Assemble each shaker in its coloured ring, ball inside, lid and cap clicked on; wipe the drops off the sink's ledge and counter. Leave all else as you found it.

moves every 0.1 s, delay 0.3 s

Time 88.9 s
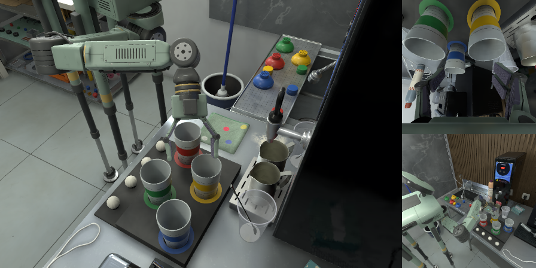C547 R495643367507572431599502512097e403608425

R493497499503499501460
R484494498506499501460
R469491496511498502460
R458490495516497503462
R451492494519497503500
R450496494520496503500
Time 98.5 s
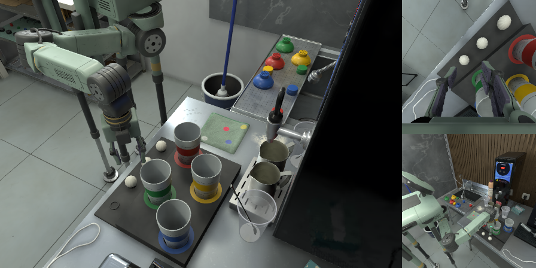C547 R451660379500600500596500529052e386612439

R500509500
R500503500
hold
hold
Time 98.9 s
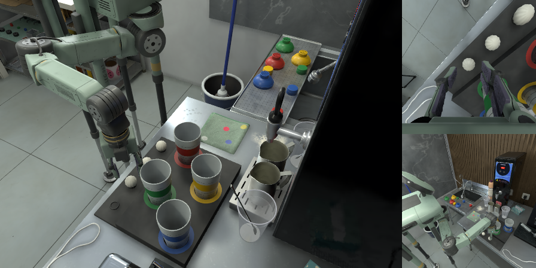C547 R449672377500600500596500529052e383619439

hold
R500505500
R500511500
R500519500
R500524500
R500522500
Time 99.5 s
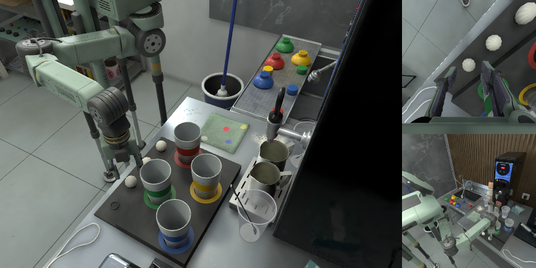C547 R449673377500600500596500529052e383620439

R500515500
R500507500
hold
hold
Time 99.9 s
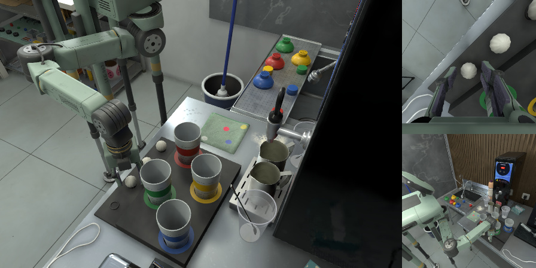C547 R449682377500600500596500529052e383624439

R499500500500500500460
R499500500500500500460
R500500500500500500460
R500500500500500500460
R500500500500500500460
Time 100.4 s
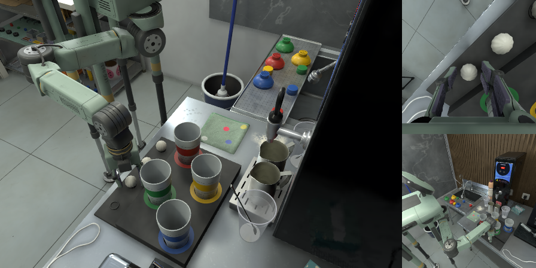C547 R449683377500600500596500529051e382625439

R500500500500500500465
hold
hold
hold
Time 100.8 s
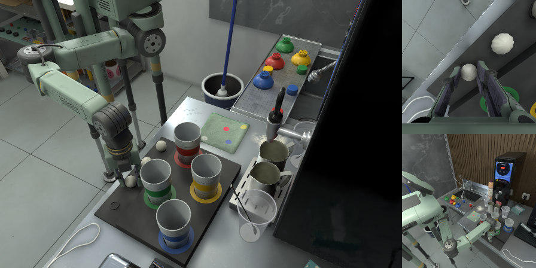C547 R449683377500600500596500529034e382625439

hold
R497493501
R493485503
R487471506
R483461508
R483455508500499501500
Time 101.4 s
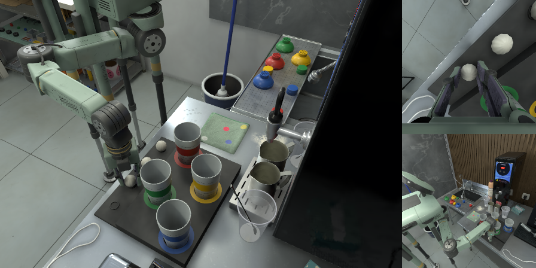C547 R448682377500600500596500529033e382625439

R486456506499499501500
R494459500498497502500
R505466494498496504500
R517471487497495505500
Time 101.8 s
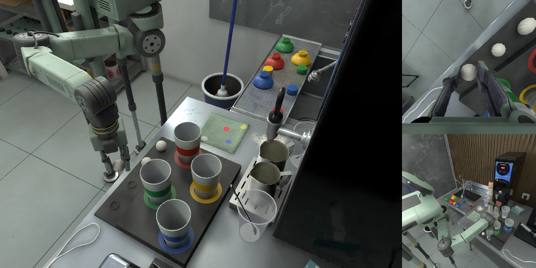C547 R441665380500600499595501530033e379618445

R526475482496495504500
R534478478
R539479477
R539484479501503498500
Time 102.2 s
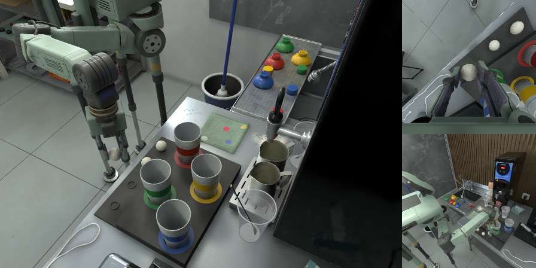C547 R445651377495600495593506535033e383609443

R535489483503505496500
R528497488504505496500
R523505491503505496500
R518513494
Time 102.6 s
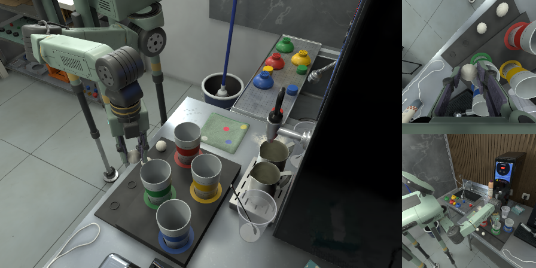C547 R461643368496600496594506534033e396604431

R514518496
R509517498500500499500
R506511498e502502498
R502505499
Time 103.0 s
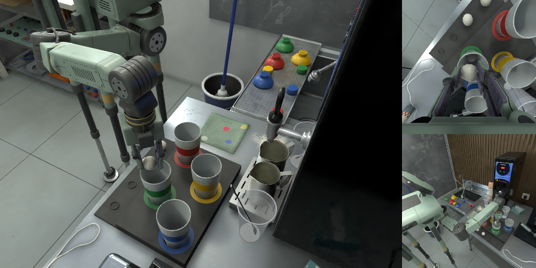C547 R470646365500600500596501529033e404605425

hold
hold
hold
R500500500500500500518
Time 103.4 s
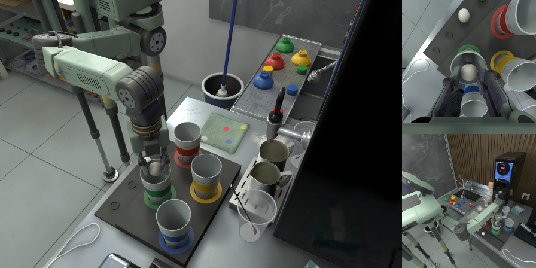C547 R472650364500600500596500529033e405607423

hold
hold
hold
hold
hold
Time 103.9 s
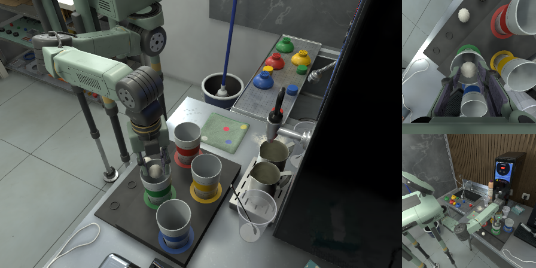C547 R472650364500600500596500529040e405607424

hold
hold
hold
hold
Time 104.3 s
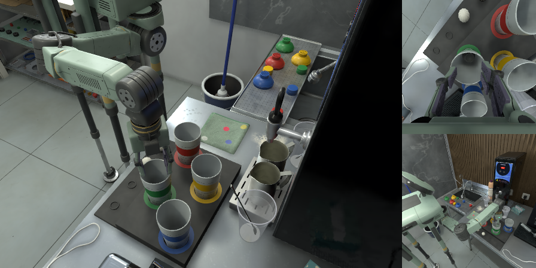C547 R472650364500600500596500529052e405607424

hold
hold
R500492501
R499486504
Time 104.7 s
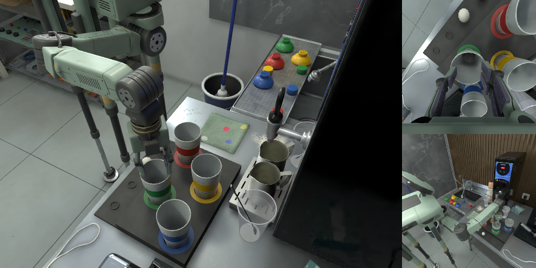C547 R472650364500600500596500529052e405607424

R496488516
R492497529
R489507541
R487517546
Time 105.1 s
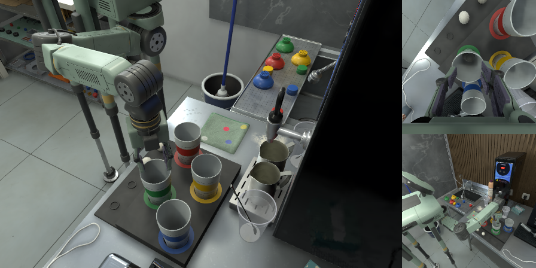C547 R472647366501600500596500529052e405605424

R486524545
R484530541
R483535531
R484539521
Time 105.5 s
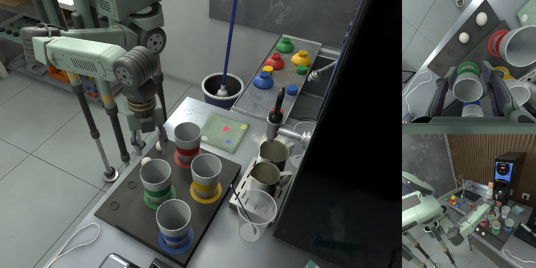C547 R467651382500600499596500529052e395606432

R488538511
R492532505
R497518501
R499506500
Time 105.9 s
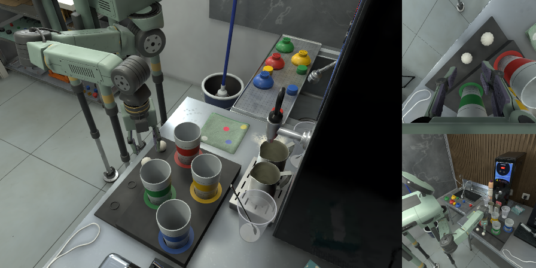C547 R460666394500600499596500529052e384613441

hold
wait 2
R500505500
R500511500
R500519500e500505499
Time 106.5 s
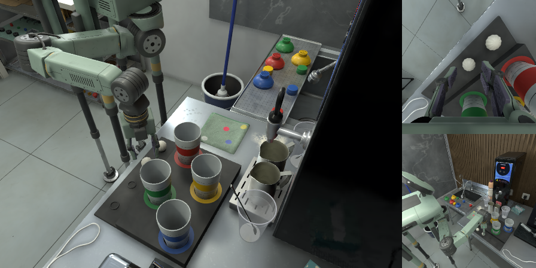C547 R458672395500600500596500529052e381617442

R500524500
R500522500
R500515500
hold
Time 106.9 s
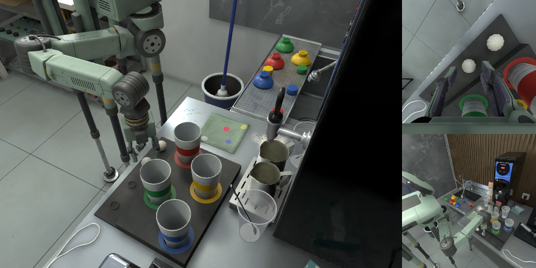C547 R458676394500600500596500529052e381619442

R500502500
hold
R500500500500500500460
R500500500500500500460
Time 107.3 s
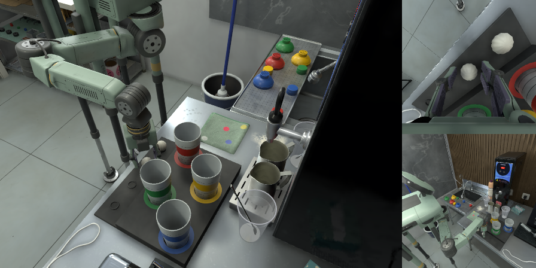C547 R458683394500600500596500529052e381622441

R500500500500500500460
R500500500500500500460
R500500500500500500464
hold
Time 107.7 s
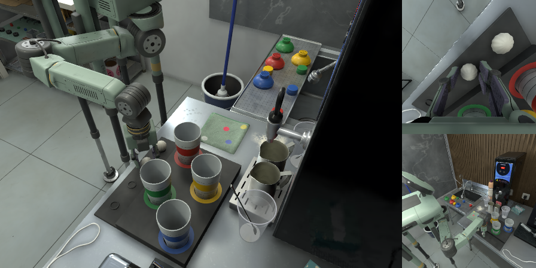C547 R458683394500600500596500529040e381622441

hold
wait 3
R497493502
R494485503
R494473503501500500500
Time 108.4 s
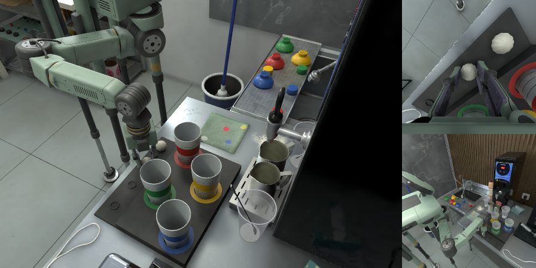C547 R458683394500600500596500529033e381622441

R496463502502499499500
R504459497503497499500
R512459491504496498500
R524463485505496497500
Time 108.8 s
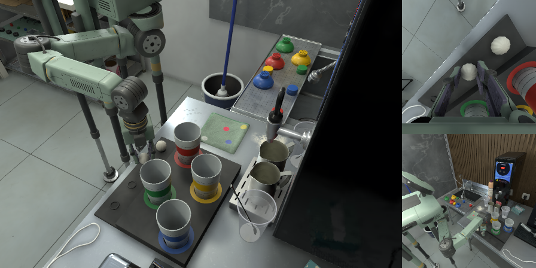C547 R457677395501600500596500529033e380619444

R532465479505495497500
R538466476505495497500
R540470475503496498500
R542474474
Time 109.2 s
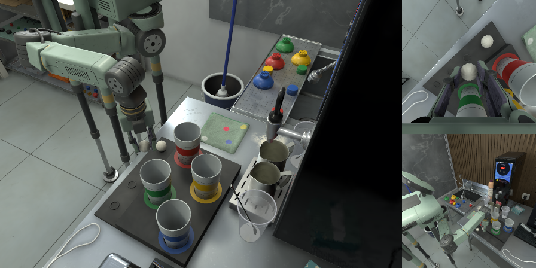C547 R461660392504600505594495533033e385613439

R543477474498501501500e544482475
R543484475496504502500e543482480
R541491477494505503500
R537500480494505503500
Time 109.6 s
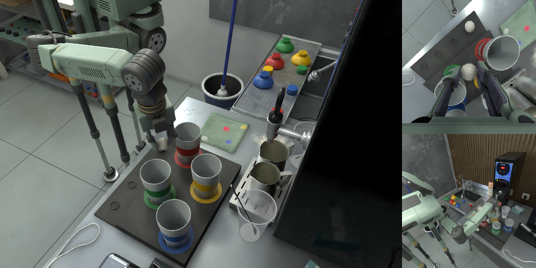C547 R478647382506599511592490538033e402607425

R533508483494505503500
R526514487495505502500
R520517492496503502500
R512516496
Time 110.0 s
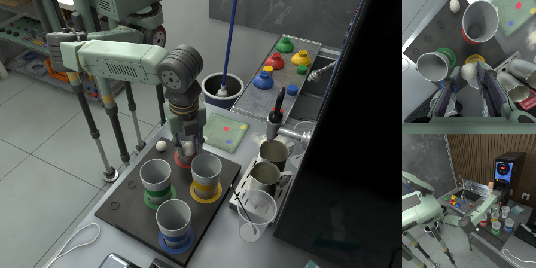C547 R495643373502600506594496533033e419602418

R507512499
R502507500
R501502500
hold
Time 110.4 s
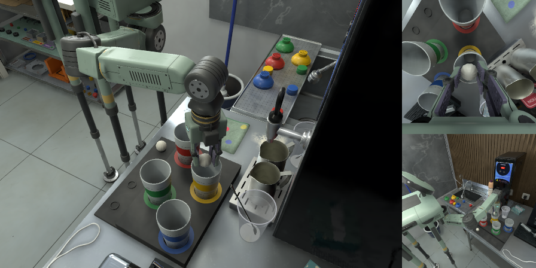C547 R504649369500600500596500529033e427603414

hold
R500500500500501500518
hold
hold
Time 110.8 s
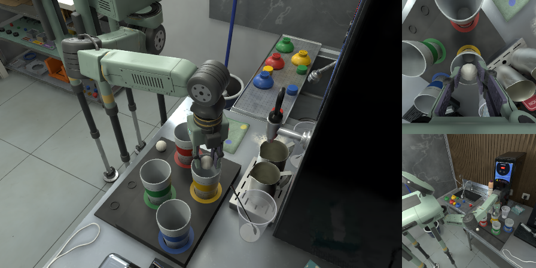C547 R504650369500600500596500529033e428604414

hold
hold
hold
hold
